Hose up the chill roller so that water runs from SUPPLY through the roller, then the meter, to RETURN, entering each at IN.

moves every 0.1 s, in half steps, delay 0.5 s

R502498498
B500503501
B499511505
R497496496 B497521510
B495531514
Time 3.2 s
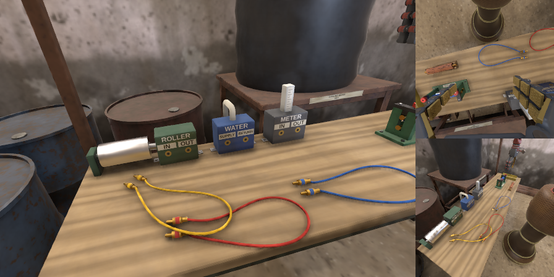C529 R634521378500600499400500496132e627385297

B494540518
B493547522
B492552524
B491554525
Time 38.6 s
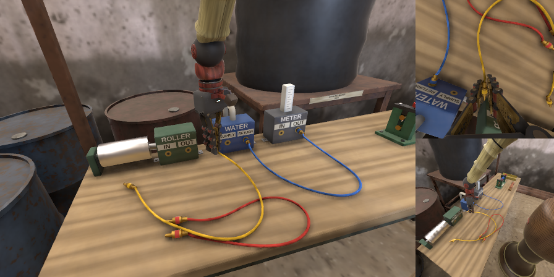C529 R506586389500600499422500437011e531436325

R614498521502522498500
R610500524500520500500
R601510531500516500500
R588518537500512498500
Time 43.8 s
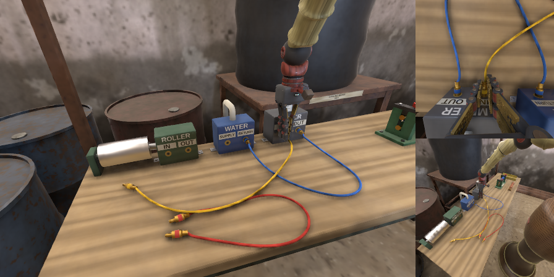C529 R569594417500600499404500471011e568454340

hold
hold
hold
hold
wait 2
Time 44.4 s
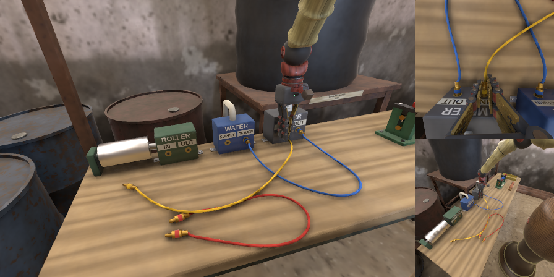C529 R569594417500600499404500471011e568453340

R501488494
R502474486
R495458476
R479448464500498500500
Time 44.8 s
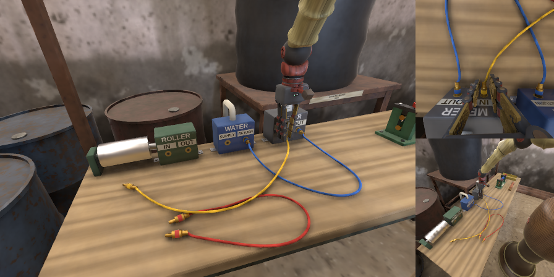C529 R569594417500600499404500471028e568453340

R456454459500494500500
R432468460500490500500
R412484461500486500500
R401494465500482500500
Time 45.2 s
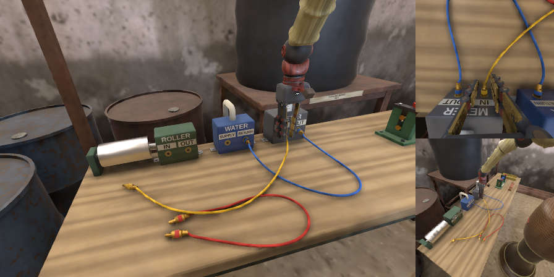C529 R570591415500600499404500471031e568448338

R397496465500478500500
R396498461498476500500
R396496463500478500500
R396496463500478502500
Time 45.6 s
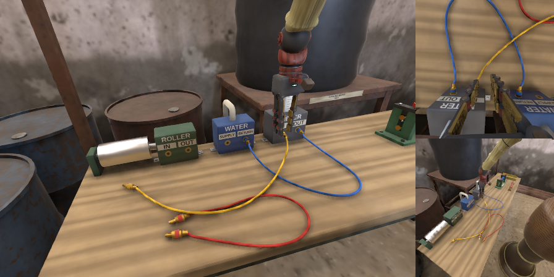C529 R561584408500600499406500467031e563440334

R398498461500478502500
R398496463500478502500
R398496463500478502500
R399496465500478502500
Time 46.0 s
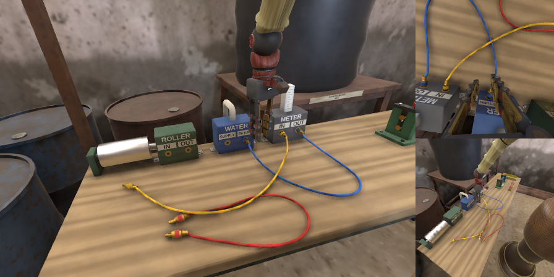C529 R540584401501600499412500453031e551436331

R398498463498478502500
R398498463498478502500
R401496465500476502500
R400496463500476500500
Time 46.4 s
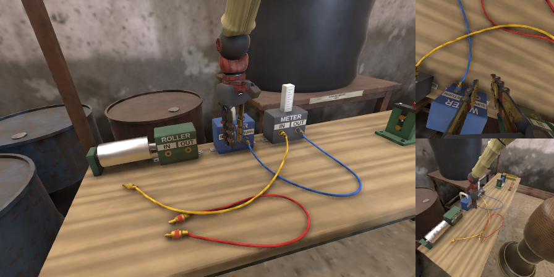C529 R517584394501600500421501439031e538435327

R398496463500478502500
R398496463500478502500
R400496463500478502500
R400500463500478502500
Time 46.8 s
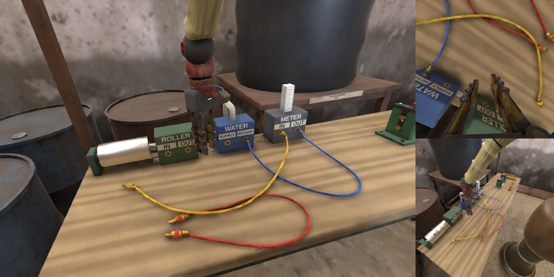C529 R495584387500600500432500427031e525436322

R403502466500480502500
R411512467500484502500
R426520471500488502500
R445526479
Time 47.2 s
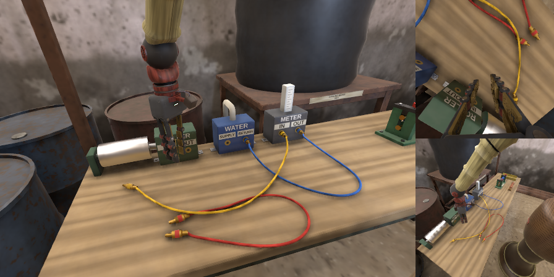C529 R473584379501600500445500416031e513438317

R464524487500496502500
R480522488
R489510493500500502500
R497502496
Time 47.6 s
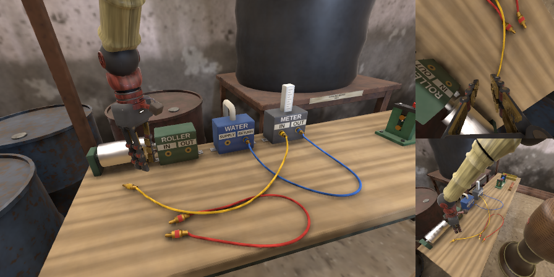C529 R452586372501600500458501409031e501444312

hold
hold
hold
hold
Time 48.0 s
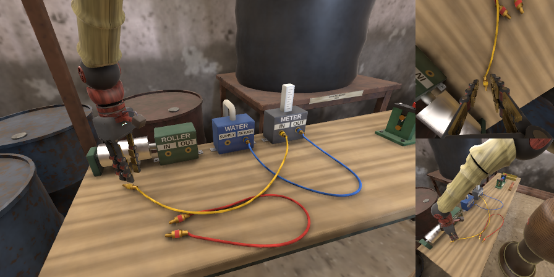C529 R442592369500600500461500408031e496451311

R506494499
hold
hold
hold
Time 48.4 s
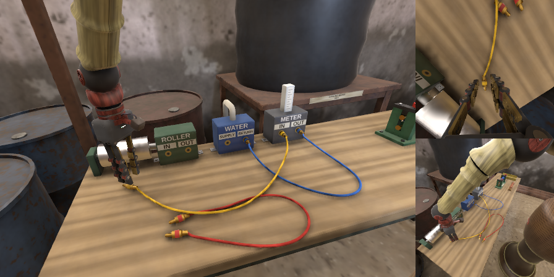C529 R441592369500600500461500408031e495452311

R501510496500498500500
R501522494500494500500
R503532494500492500500
R501530496500492500500
R503528496
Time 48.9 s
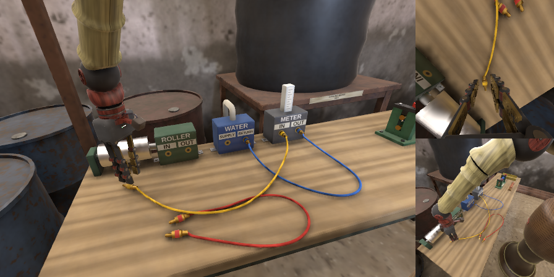C529 R442592369500600500461500408031e496451311

R502522498500498502500
R504516497
R504510497500500500469
R504504501
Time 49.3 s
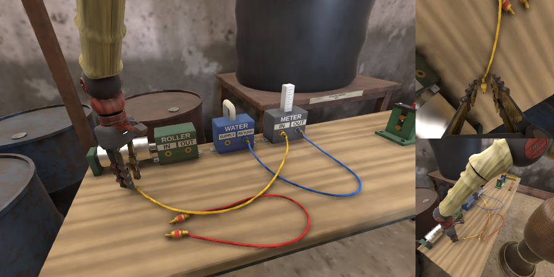C529 R442598368500600500465500406031e495455312

R504500503
hold
R502494502
hold
